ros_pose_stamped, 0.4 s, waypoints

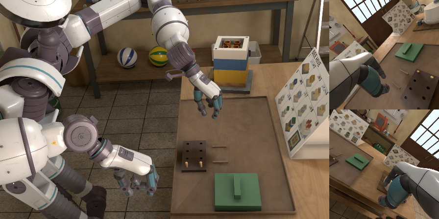R 396 -499 282, -1 -1 -100, 99 -13 -1, 21, tips 21 29 153, 23 86 155, 9 55 93. L 647 -21 171, 3 0 -100, -82 57 -2, 10, tips 21 -37 153, 23 -79 155, 9 -54 92. Base. Camera 516 -1236 1054, -3 82 -57, 99 -4 -10
right_pose: {position: {x: 0.3960, y: -0.4989, z: 0.2816}, orientation: {x: -0.751, y: -0.661, z: 0.005, w: 0.001}}
right_gripper: {position: 0.0208}
right_thumb: {thumb_x: 0.0208, thumb_y: 0.0294, thumb_z: 0.1530}
right_index: {index_x: 0.0226, index_y: 0.0864, index_z: 0.1546}
right_middle: {middle_x: 0.0089, middle_y: 0.0548, middle_z: 0.0929}
left_pose: {position: {x: 0.6475, y: -0.0215, z: 0.1706}, orientation: {x: -0.465, y: 0.885, z: -0.006, w: 0.011}}
left_gripper: {position: 0.0096}
left_thumb: {thumb_x: 0.0213, thumb_y: -0.0366, thumb_z: 0.1533}
left_index: {index_x: 0.0235, index_y: -0.0792, index_z: 0.1550}
left_middle: {middle_x: 0.0088, middle_y: -0.0539, middle_z: 0.0924}
base: {forward: 0.0000, left: 0.0000, turn_left: 0.000}

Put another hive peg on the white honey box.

right_pose: {position: {x: 0.3960, y: -0.4988, z: 0.2810}, orientation: {x: -0.751, y: -0.661, z: 0.004, w: 0.001}}
right_gripper: {position: 0.0206}
right_thumb: {thumb_x: 0.0209, thumb_y: 0.0291, thumb_z: 0.1531}
right_index: {index_x: 0.0226, index_y: 0.0862, index_z: 0.1545}
right_middle: {middle_x: 0.0089, middle_y: 0.0549, middle_z: 0.0931}
left_pose: {position: {x: 0.5983, y: -0.1515, z: 0.0989}, orientation: {x: -0.374, y: 0.927, z: -0.004, w: 0.001}}
left_thumb: {thumb_x: 0.0215, thumb_y: -0.0368, thumb_z: 0.1538}
left_index: {index_x: 0.0231, index_y: -0.0786, index_z: 0.1551}
left_middle: {middle_x: 0.0088, middle_y: -0.0545, middle_z: 0.0917}
base: {forward: 0.0002, left: 0.0000, turn_left: 0.000}
